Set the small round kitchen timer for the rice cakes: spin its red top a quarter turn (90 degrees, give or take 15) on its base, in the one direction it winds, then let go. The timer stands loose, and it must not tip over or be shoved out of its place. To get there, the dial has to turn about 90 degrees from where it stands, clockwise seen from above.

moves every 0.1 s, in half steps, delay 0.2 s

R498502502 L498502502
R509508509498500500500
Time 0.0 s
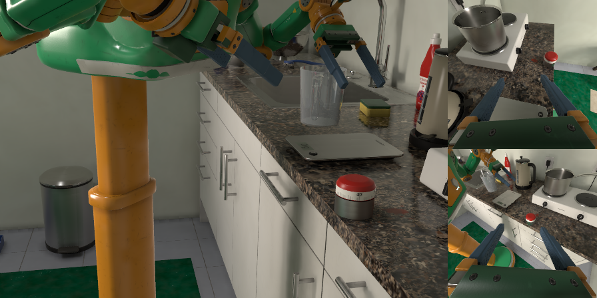C518 R508528417558551564568513428080e437514410 L567550502530563428409495458080e521541577

R527516521492498503500
R545530532489496506500
R560540539487496508500
R566548542485496508500
R566554542483496506500
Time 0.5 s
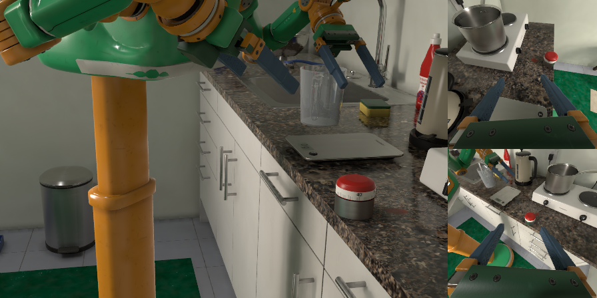C518 R518534423554558561569511429080e443518409 L567550502530563429409495458080e521541577

R562558540483496506500
R560560539483496506500
R557562537483496506500
R555566535483498508500
R553568535483498508500
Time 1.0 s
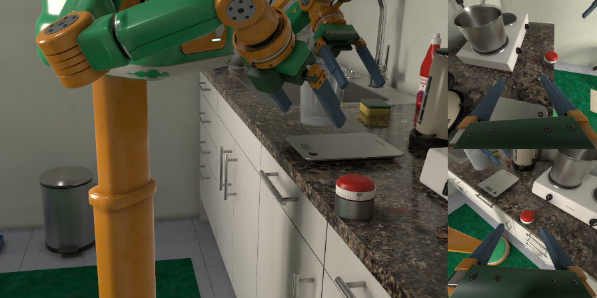C518 R535549434546571554572505431080e459524410 L567550502530563429409495458080e521541577

R549570536483496506500
R538564531485496506500
R527552525488498504500
R516536516492500501500
R507520507
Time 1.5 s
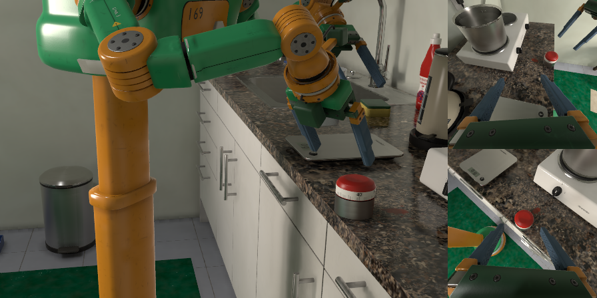C518 R546565442539580546575502433080e471528414 L568550502530563429409495458080e521541577

hold
hold
hold
R498502500
hold
R496504501
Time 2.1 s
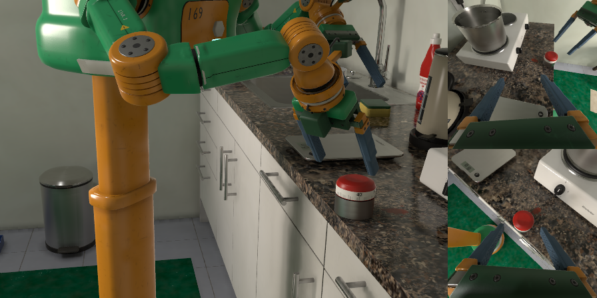C518 R548568444539581543574500433080e474529416 L567550502530563428409495458080e521541577

R494504501
hold
hold
R500504502
R507518509
R514532516
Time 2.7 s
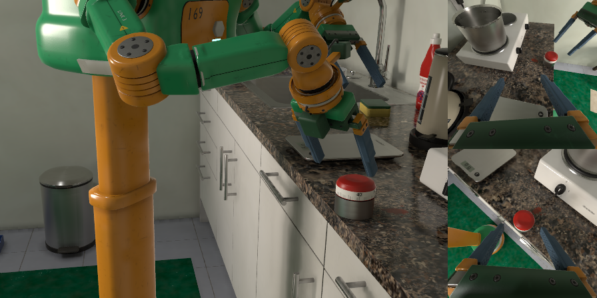C518 R548569444539581543574500433080e474530416 L567550502530563428409495458080e521541577

R519544520
R521546521
R514534516
R505520509
R501510504
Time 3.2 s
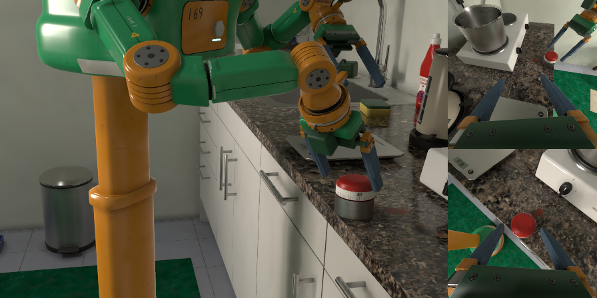C518 R553578449539581544575500433080e478533420 L567550502530563428409495458080e521541577

hold
hold
hold
R498500498500500500460
R498500498500500500460
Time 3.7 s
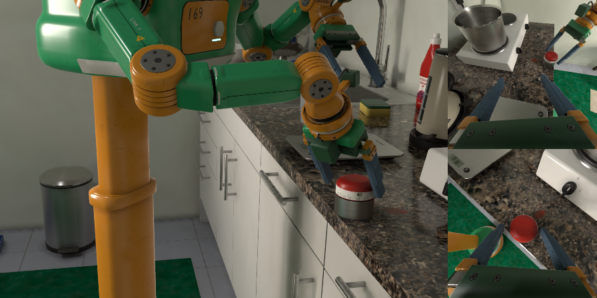C518 R554580450539581543574500433080e479534421 L567550502530563428409495458080e521541577

R496502501500500500460
R496504501500500500490
R496508501500500500490
R498512500500500500490
hold
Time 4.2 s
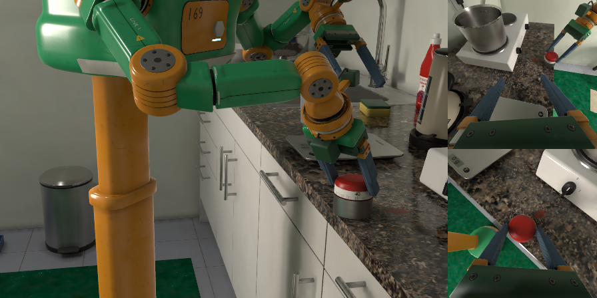C518 R554579449540581543574499433061e478534421 L567550502530563428409495458080e521541577

R498514500
hold
R498518500498508502500
R498520500498518502500 L500502498
R498518500498526502500
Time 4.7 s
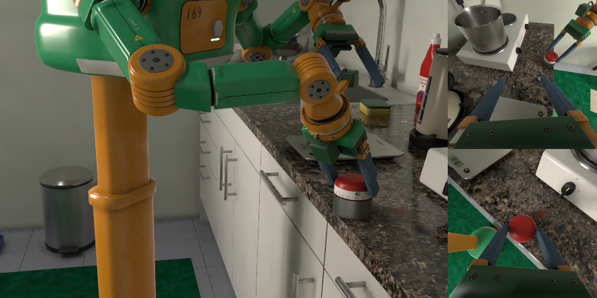C518 R554579449541580543573499431061e478534421 L567550502530563428409495458080e521541577

R498516498499534504500
R498516498499538504500
R498516498501538504500
R498516500501536504500
R498514500501538504500
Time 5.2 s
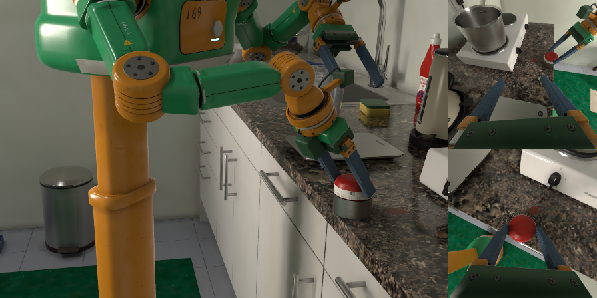C518 R554580450553580527547499412061e473537419 L567550503530563428409495458080e522541577

R498514500501538504500
R498516500501538504500
R498516500503538504500
R498514500503538504500
R498514500503538504500
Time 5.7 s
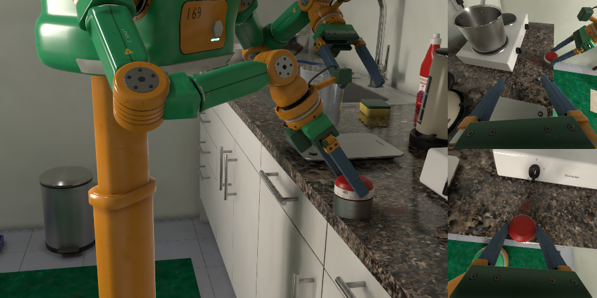C518 R554580449559580507513499401061e473541423 L567550502530563428409495458080e522541577

R498516500503538504500
R498516500503538504500
R498514500503538504500
R498514500503538504500
R498514500502538502500
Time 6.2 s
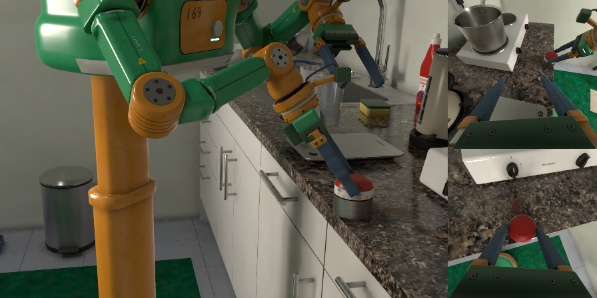C518 R554579449558580485476499403061e478545430 L567550502530563428409495458080e522541577

R498516500502538502500
R498514500504538503500
R498514500504538503500
R498514500504536501500
R496514501504530501500
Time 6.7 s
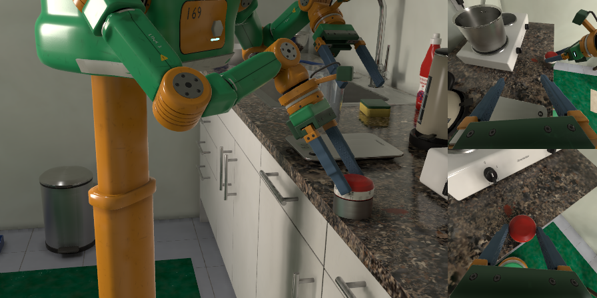C518 R554579449549580466443499418061e487542436 L567550502530563428409495458080e522541577

R496514501504522501500
R496514501504512501500
hold
hold
R498502498500500500500
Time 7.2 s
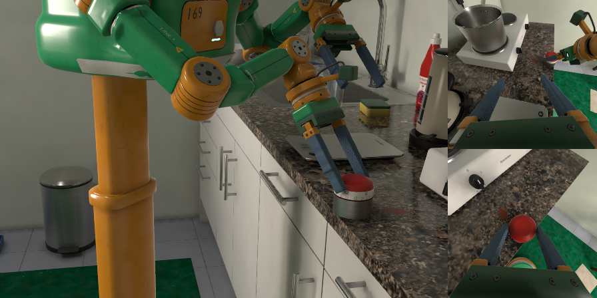C518 R554579449542580458430500429061e491540440 L567550502530563428409495458080e522541577

hold
hold
hold
hold
R498502500500500500519
hold
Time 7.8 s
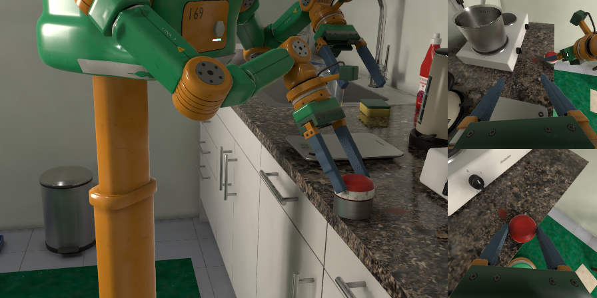C518 R554579449542580458430499429061e491540439 L567550502530563428409495458080e522541577

hold
hold
R494496503502500500500
R487480510504500501500e509482493
R482458516e521464487
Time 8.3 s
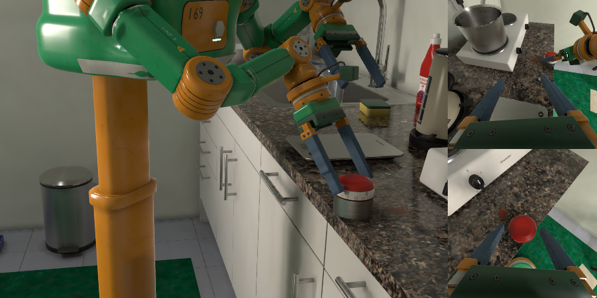C518 R554579450542580458430500429080e492540439 L568550502530563428409495458080e522541577

R475430523e530446486
R471414528e537428489
R475422523e535414489
R480442517e527420494
R489472508e514452496
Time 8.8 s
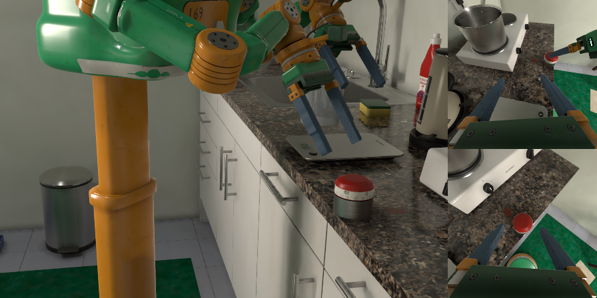C518 R548561456542581459430500428080e499525436 L567550502530563428409495458080e521541577

R494494501
hold
hold
hold
hold
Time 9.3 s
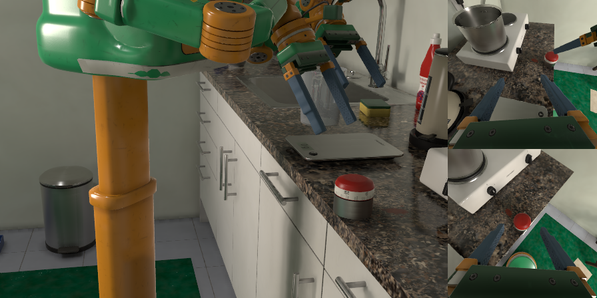C518 R546557456541581459430499429080e500519435 L567550502530563428409495458080e522541577

hold
R496500499
hold
hold
hold
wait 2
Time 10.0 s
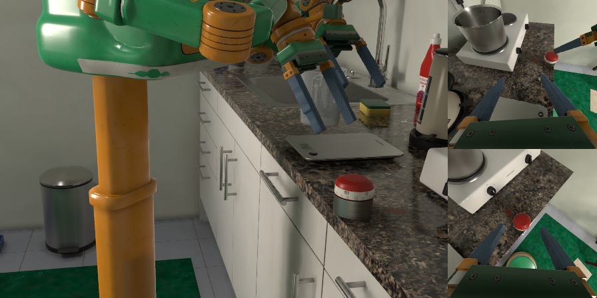C518 R546557456541581459430499429080e500519435 L567550502530563428409495458080e521541577

hold
hold
hold
hold
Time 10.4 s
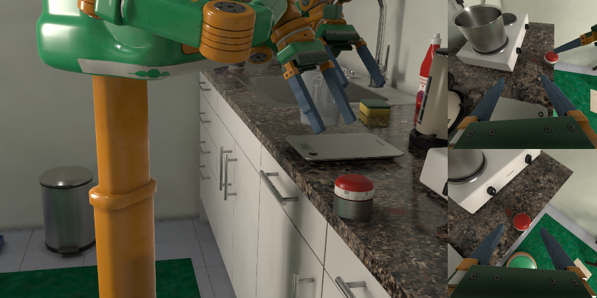C518 R546557456541581459430499429080e500519435 L567550502530563428409495458080e521541577

hold
hold
hold
hold
hold
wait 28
done
